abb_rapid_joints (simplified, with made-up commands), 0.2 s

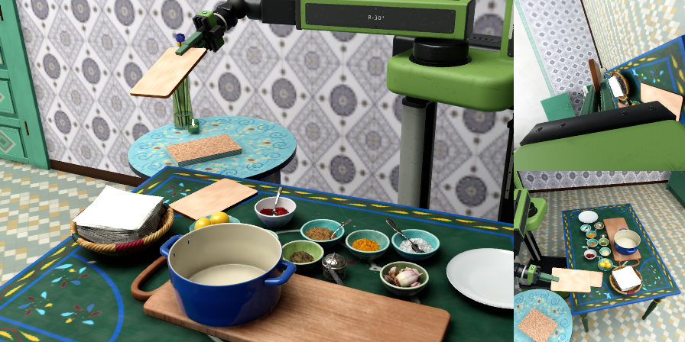R joints 75 94 68 -77 5, 443 -592 345, 93 1 -36, -36 -1 -93, 9. Torso joints 738. Camera 1572 763 800, -65 -63 -43, -67 74 -5
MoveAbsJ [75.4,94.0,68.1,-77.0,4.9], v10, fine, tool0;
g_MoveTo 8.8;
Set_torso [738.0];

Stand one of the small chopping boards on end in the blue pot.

MoveAbsJ [75.4,93.9,68.1,-77.0,4.9], v150, fine, tool0;
g_MoveTo 0.0;
Set_torso [761.6];
